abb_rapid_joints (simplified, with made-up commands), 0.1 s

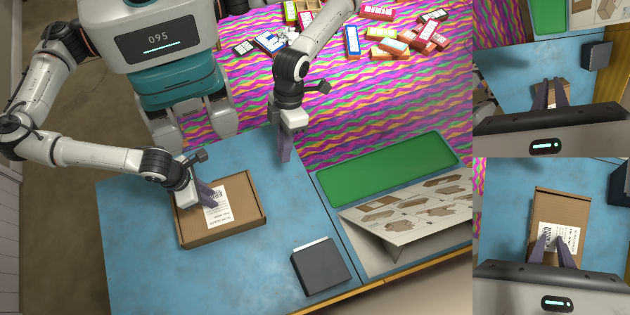R joints 98 23 -105 91 -79 60 -25, 496 -4 94, 7 30 -95, 100 -1 8, 28. L joints 116 58 -110 118 -88 69 -30, 477 219 180, 32 -14 -94, 95 5 32, 14. Torso joints 341. Base. Camera 811 48 917, -45 6 -89, 30 95 -9
T_ROB_R: MoveAbsJ [98.0,22.6,-105.4,90.7,-79.1,60.1,-25.2], v10, fine, tool0;
T_ROB_R: g_MoveTo 27.7;
T_ROB_L: MoveAbsJ [115.9,58.3,-109.8,117.6,-88.4,69.1,-29.7], v10, fine, tool0;
T_ROB_L: g_MoveTo 14.4;
Set_torso [341.1];
Set_base [0.0,0.0,0.0];

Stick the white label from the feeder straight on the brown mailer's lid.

T_ROB_R: MoveAbsJ [97.2,22.4,-105.8,90.1,-79.5,59.7,-25.5], v50, fine, tool0;
T_ROB_L: MoveAbsJ [115.9,58.4,-109.7,116.7,-87.7,69.8,-31.0], v50, fine, tool0;
